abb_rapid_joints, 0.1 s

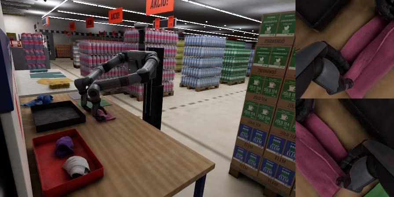R joints 71 6 -67 43 83 -82 34, 560 72 41, -74 -2 -67, 64 27 -72, 21, tips 17 28 124, 25 65 125, 6 65 124, -14 65 121. L joints 55 51 -63 73 90 -83 19, 552 259 38, -74 -1 -67, -65 24 72, 22, tips 17 -28 124, 25 -66 125, 6 -66 125, -14 -66 121. Torso joints 672. Base. Camera 1008 1384 537, -58 -76 -29, -80 60 4
T_ROB_R: MoveAbsJ [70.6,5.8,-66.5,43.3,83.3,-82.1,34.3], vmax, fine, tool0;
T_ROB_R: g_MoveTo 20.9;
T_ROB_R: Set_thumb [16.9,28.0,123.8];
T_ROB_R: Set_index [25.2,65.5,124.9];
T_ROB_R: Set_middle [5.6,65.3,124.5];
T_ROB_R: Set_ring [-14.2,65.5,121.2];
T_ROB_L: MoveAbsJ [54.7,51.4,-62.9,73.3,89.5,-83.3,19.1], vmax, fine, tool0;
T_ROB_L: g_MoveTo 21.8;
T_ROB_L: Set_thumb [16.6,-27.6,123.6];
T_ROB_L: Set_index [25.2,-65.8,124.6];
T_ROB_L: Set_middle [5.6,-66.1,124.5];
T_ROB_L: Set_ring [-14.3,-66.2,121.0];
Set_torso [672.2];
Set_base [0.0,0.0,0.0];

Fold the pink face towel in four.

T_ROB_R: MoveAbsJ [70.1,7.0,-66.5,46.0,82.7,-81.7,35.4], vmax, fine, tool0;
T_ROB_R: g_MoveTo 25.6;
T_ROB_R: Set_thumb [16.9,27.0,123.8];
T_ROB_R: Set_index [25.2,66.5,124.9];
T_ROB_R: Set_middle [5.6,66.3,124.5];
T_ROB_R: Set_ring [-14.2,66.5,121.2];
T_ROB_L: MoveAbsJ [54.6,51.8,-62.7,73.9,89.5,-83.0,19.2], vmax, fine, tool0;
T_ROB_L: g_MoveTo 27.8;
T_ROB_L: Set_thumb [16.6,-25.6,123.6];
T_ROB_L: Set_index [25.2,-67.8,124.6];
T_ROB_L: Set_middle [5.6,-68.1,124.5];
T_ROB_L: Set_ring [-14.3,-68.2,121.0];
